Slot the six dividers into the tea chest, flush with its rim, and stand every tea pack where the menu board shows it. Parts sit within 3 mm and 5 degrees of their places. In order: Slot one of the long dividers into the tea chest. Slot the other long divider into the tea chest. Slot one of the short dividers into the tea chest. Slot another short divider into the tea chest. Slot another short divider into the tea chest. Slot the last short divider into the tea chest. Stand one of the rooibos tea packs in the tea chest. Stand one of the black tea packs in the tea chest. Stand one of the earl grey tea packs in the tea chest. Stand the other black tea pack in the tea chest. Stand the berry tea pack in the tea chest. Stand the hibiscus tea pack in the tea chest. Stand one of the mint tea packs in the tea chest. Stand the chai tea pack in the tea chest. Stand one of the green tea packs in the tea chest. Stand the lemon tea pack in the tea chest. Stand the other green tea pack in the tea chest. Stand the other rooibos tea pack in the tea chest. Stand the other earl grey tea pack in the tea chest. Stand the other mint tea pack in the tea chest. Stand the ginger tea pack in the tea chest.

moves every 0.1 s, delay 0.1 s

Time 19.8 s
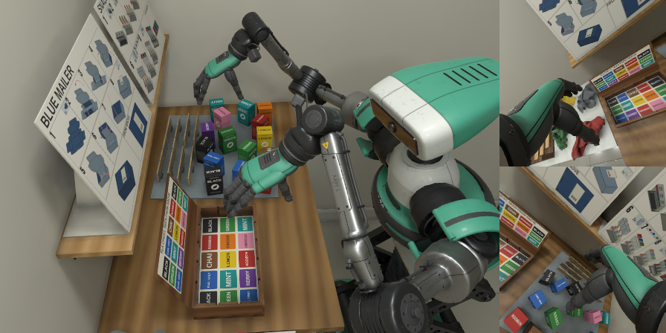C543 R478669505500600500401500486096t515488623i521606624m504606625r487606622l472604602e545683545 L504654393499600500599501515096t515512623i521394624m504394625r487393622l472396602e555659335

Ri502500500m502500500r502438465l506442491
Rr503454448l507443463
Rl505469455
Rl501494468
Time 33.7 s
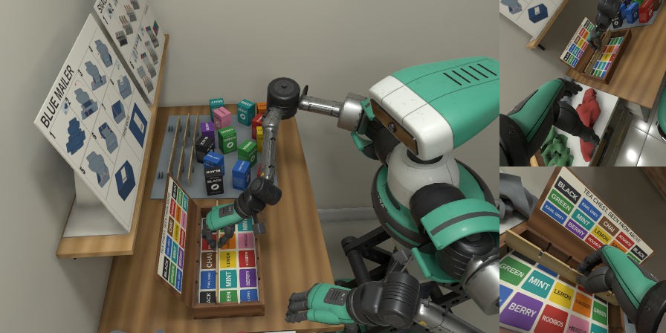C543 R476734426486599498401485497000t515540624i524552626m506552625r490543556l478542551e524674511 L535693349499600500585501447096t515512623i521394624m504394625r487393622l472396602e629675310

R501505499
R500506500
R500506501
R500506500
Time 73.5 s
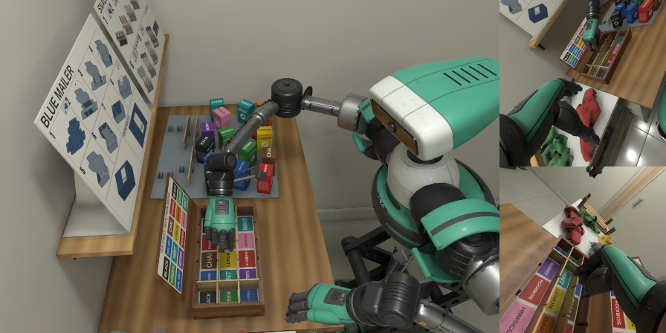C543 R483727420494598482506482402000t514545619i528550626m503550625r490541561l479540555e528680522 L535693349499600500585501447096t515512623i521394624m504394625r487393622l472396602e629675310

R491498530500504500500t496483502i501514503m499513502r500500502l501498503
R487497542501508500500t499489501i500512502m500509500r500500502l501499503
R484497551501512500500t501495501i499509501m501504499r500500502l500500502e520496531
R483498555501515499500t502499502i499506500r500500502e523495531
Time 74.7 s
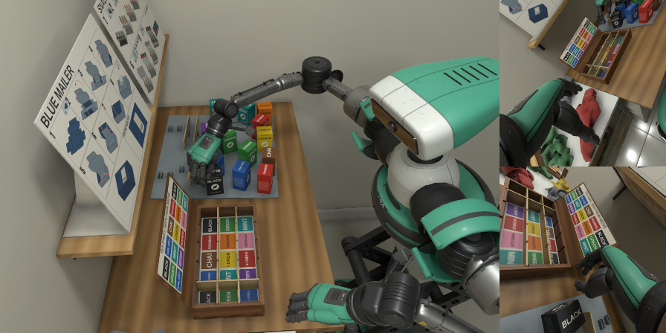C543 R463724486488599490438485423017t514531624i525564627m506562626r490540566l479539559e555678552 L535693349499600500585501447096t515512623i521394624m504394625r487393622l472396602e629675310

R482498557501523499500
R483499556501523499500t501500500
R483499556500523499500
R483499557500523499500
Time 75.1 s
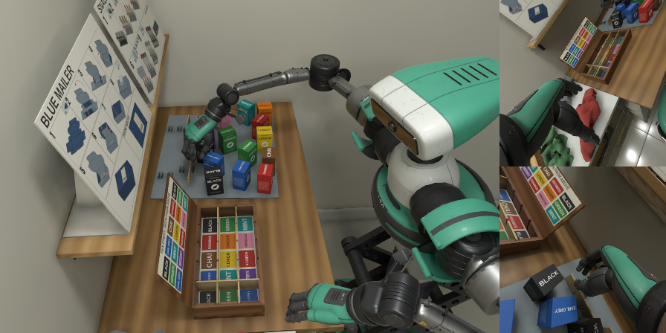C543 R456724510487599495415486449015t515532624i524562625m506562626r490540566l479539559e561678555 L535693349499600500585501447096t515512623i521394624m504394625r487393622l472396602e629675310

R483500557500522498500e504497502
R483501557500521498500e501495500
R483500557500520499500
R483501557500519500500
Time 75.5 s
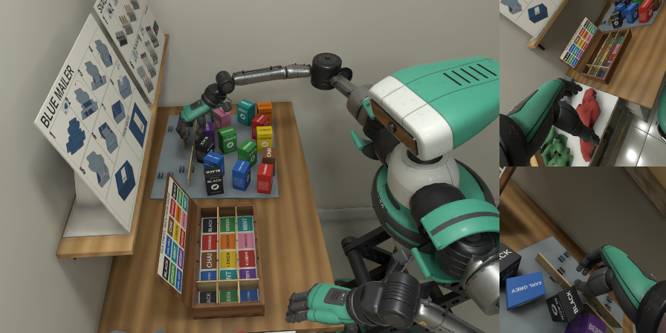C543 R449724535488599498403488478015t515531624i524562625m506562626r490540566l479539559e561677555 L535693349499600500585501447096t515512623i521394624m504394625r487393622l472396602e629675310

R483502556500517500500
R483502555500515499500
R485503551500510499500
R487505544501506500500
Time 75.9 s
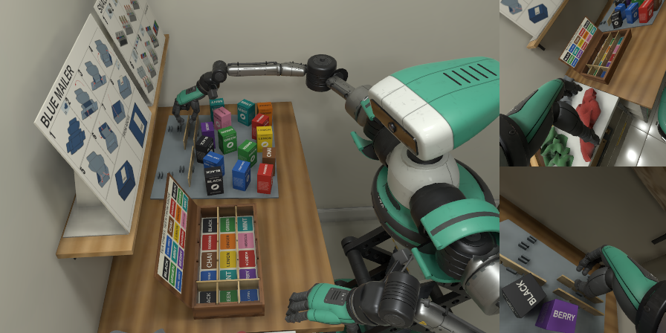C543 R442725559489599499401489499015t515531624i524562625m506562626r490540566l479539559e555678552 L535693350499600500585501447096t515512623i521394624m504394625r487393622l472396602e629675310

R491508531
R494508518
R497505508
hold
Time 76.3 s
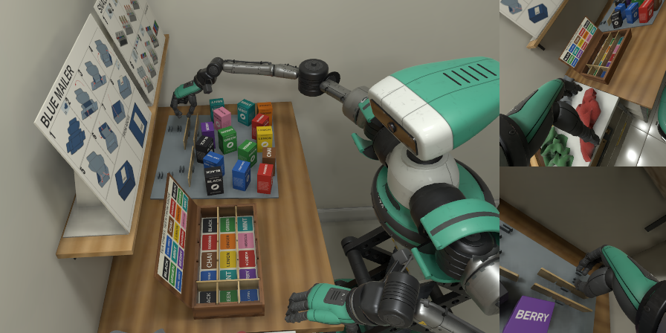C543 R439728569489599500401489501016t515531624i524562625m506562626r490540566l479539559e550679549 L535693350499600500585501447096t515512623i521394624m504394625r487393622l472396602e629675310

hold
hold
R500508500
R500517500499500501500
R501524500
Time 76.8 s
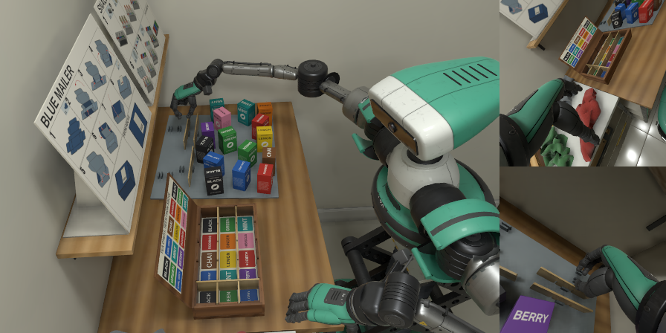C543 R439731568489599500401489501016t515531624i524562625m506562626r490540566l479539559e550681549 L535693349499600500585501447096t515512623i521394624m504394625r487393622l472396602e629675310

R501526501
R500523500
R500519500
R501513499
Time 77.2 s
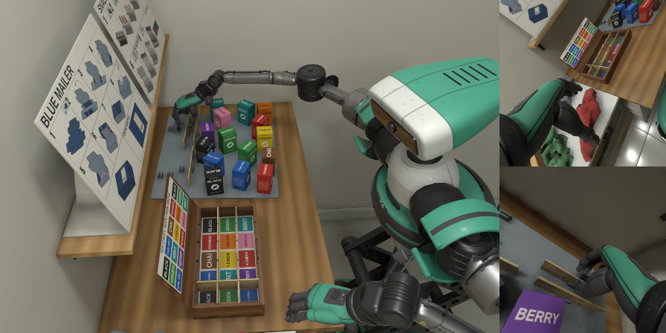C543 R439741569488599500401488501016t515531624i524562625m506562626r490540566l479539559e549684548 L535693350499600500585501447096t515512623i521394624m504394625r487393622l472396602e629675310

R502508500e500499500
R501503500
hold
hold
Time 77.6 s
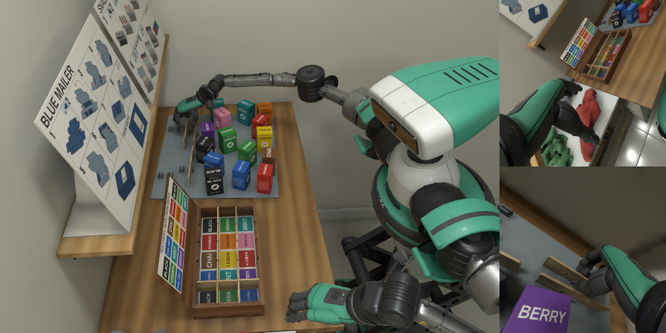C543 R440743568488599500401488501016t515531624i524562625m506562626r490540566l479539559e549684548 L535693349499600500585501447096t515512623i521394624m504394625r487393622l472396602e629675310

Rt500502500i500497500m500497500
Rt500504500i500495500m500494500
Ri500495500
Rt500504501i500494500m500494500
Rt500504501i500494500m500494500
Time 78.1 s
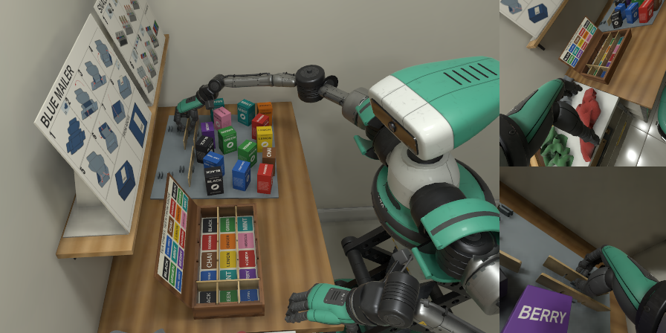C543 R440743568488599500401488501007t515535624i524557626m506556626r490540566l479539559e549684548 L535693349499600500585501447096t515512623i521394624m504394625r487393622l472396602e629675310

Rt500505500i500494500
Ri500497499m500499499
Rt502523491i497490496m499490494r500500499l500501499
Rt506541476i495481489m498481487r500500497l501501498
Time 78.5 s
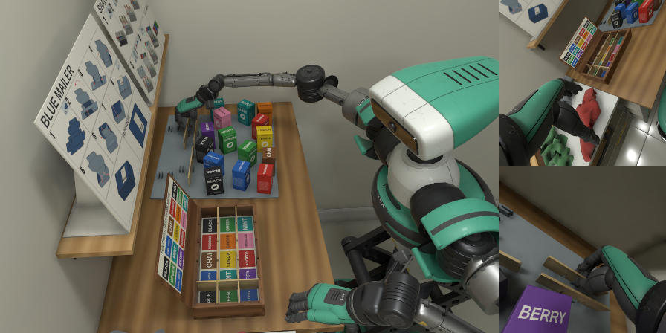C543 R440743568488599500401488501001t515537625i524552626m506553626r490540566l479539559e549684548 L535693349499600500585501447096t515512623i521394624m504394625r487393622l472396602e629675310

Rt509551462i493474484m498474481l501500497
Rt509549464i494473484r500500497l501500497
R500498500i494472484m497474482r500500497
R500491500r500500497l500500498
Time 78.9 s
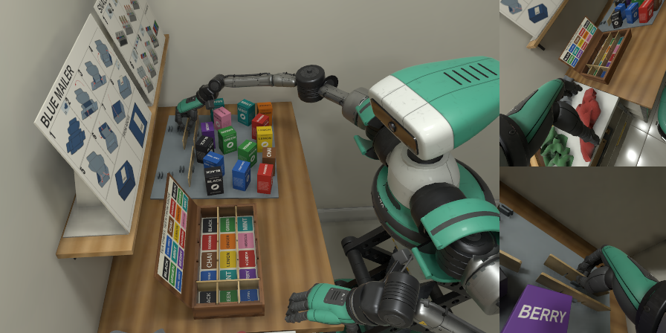C543 R440743569488599500401488501000t516541624i523553625m506553625r490540562l479539556e549684548 L535693350499600500585501447096t515512623i521394624m504394625r487393622l472396602e629675310

R500483499r500500497l500500498
R501477496
R503473491t507547466i493471483m497472481r500501497l500501498
R506471480
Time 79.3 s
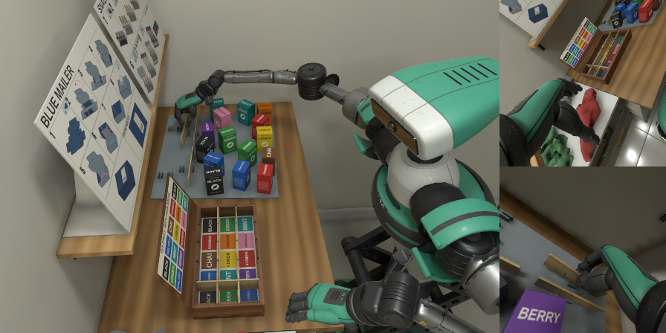C543 R440736567488599500401488501000t518542623i524554626m506553626r490540559l479539554e552681550 L535693349499600500585500447096t515512623i521394624m504394625r487393622l472396602e629675310

R509470467t505546466i492469482m497474481l500501498
R512471457t503546466m497476483r499501499
R514475451
R515480448
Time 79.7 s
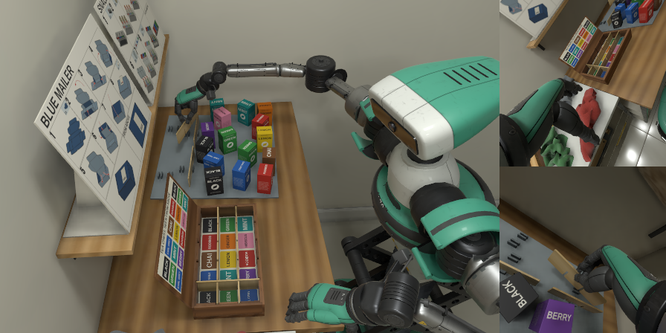C543 R444723553488599500401488501000t520542623i524555626m506550625r490541557l478541551e559677555 L535693350500600500585500447096t515512623i521394624m504394625r487393622l472396602e629675310

R515484446500499499500t501546466m497477483r500501499l500501499
R515488446500495499500e503495502
R516492445500490500500e502495501
R517496445500485501500
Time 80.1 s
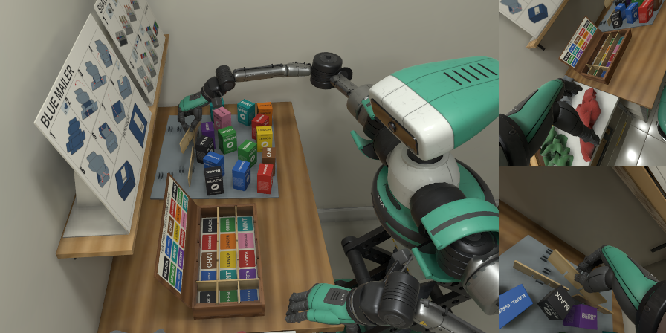C543 R450717530488599500401488497000t520542623i524555626m506550625r490542556l478542551e562676556 L535693349500600500585500447096t515512623i521394624m504394625r487393622l472396602e629675310

R519499445500482500500
R519501445500479500500t500546466r500501500
R519501445500477501500
R521501446500475501500
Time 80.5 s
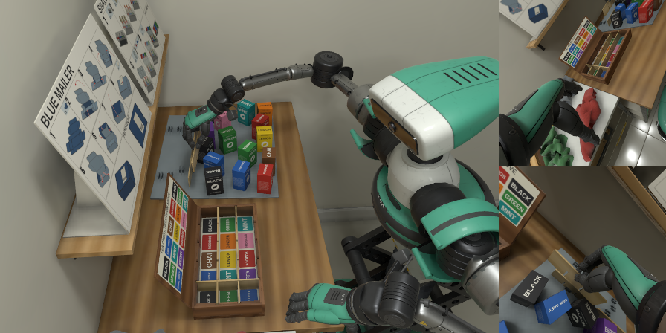C543 R458717506487599498406487470000t520542623i524555626m506550625r490543556l478542551e561676556 L535693350499600500585500447096t515512623i521394624m504394625r487393622l472396602e629675310

R522501447500474501500
R523499447500473502500t499546467e492496496
R523499448500473501500
R523499447500473501500
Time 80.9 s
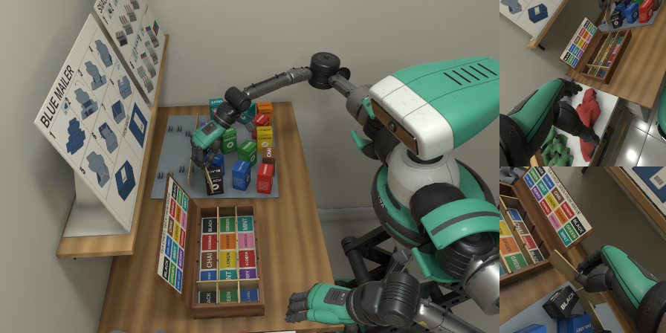C543 R468717483486599494424485436000t520542623i524555626m506550625r490543556l478542551e557675553 L535693350500600500585500447096t515512623i521394624m504394625r487393622l472396602e629675310

R523500447499472501500
R521500447499473501500
R519500447499474502500e475497481
R517502446499475502500t498546468m497477484
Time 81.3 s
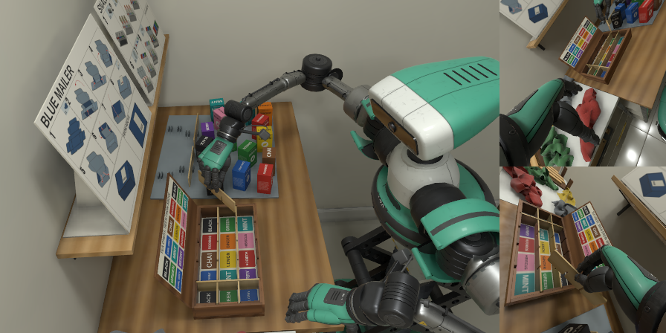C543 R477717460488599488456484412000t520542623i524555626m506550625r490543556l478542551e548675547 L535693350499600500585500447096t515512623i521394624m504394625r487393622l472396602e629675310

R514504445499476501500
R511507445499478501500
R508509445499479501500e469507463
R505512450499483501500e473507463
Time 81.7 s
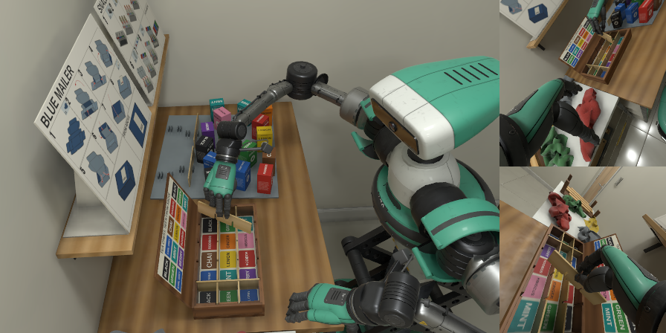C543 R483719436491598484489483402000t519542624i524555626m506550625r490543556l478542551e534677533 L535693349500600500585500447096t515512623i521394624m504394625r487393622l472396602e629675310

R503514458499487500500t497546468i492470482e478509465
R502514472499492500500e487508477
R501513485
R500508494
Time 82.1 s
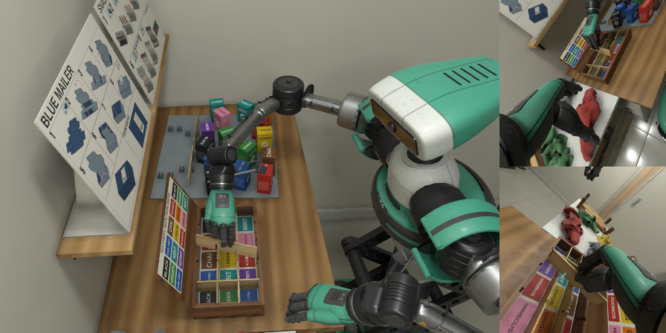C543 R484726420494598482506483402000t519541624i524554626m506550625r490543556l478542551e528680522 L535693349500600500585500447096t515512623i521394624m504394625r487393622l472396602e629675310

hold
hold
hold
R501499500500492501500
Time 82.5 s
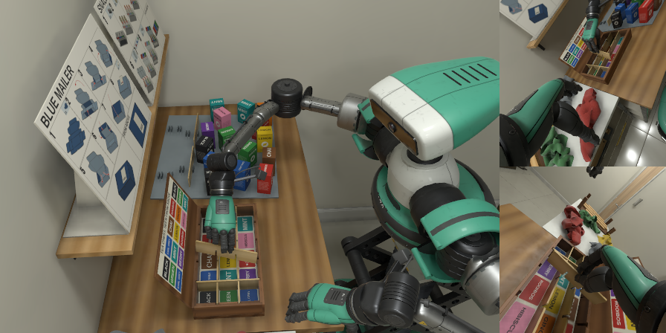C543 R484727419494598482506482402000t519541624i524554626m506550625r490543556l478542551e528680522 L535693349499600500585501447096t515512623i521394624m504394625r487393622l472396602e629675310

R501497499501479501500
R501497499501478501500
R501500499501488500500
R501501500
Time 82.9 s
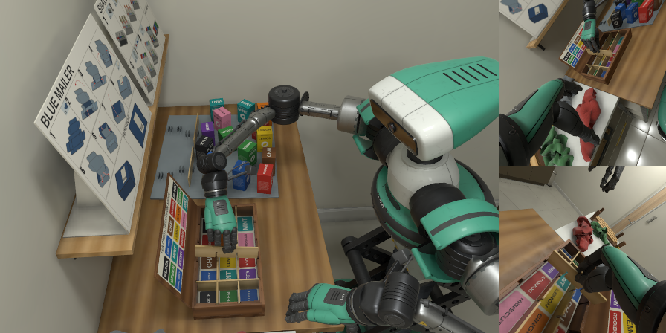C543 R484727419498598482530484406000t519541624i524554626m506550625r490543556l478542551e525683516 L535693349500600500585500447096t515512623i521394624m504394625r487393622l472396602e629675310

R500502501
R500503501500500500500
R500504500
R501505499
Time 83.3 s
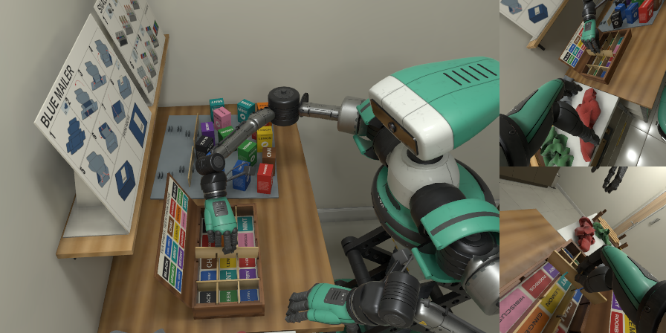C543 R484728419498598482530484406000t519541624i524554626m506550625r490543556l478542551e525684516 L535693350499600500585501447096t515512623i521394624m504394625r487393622l472396602e629675310

R502505500
R503505500t497546467m497478484
R502505501
R500505501
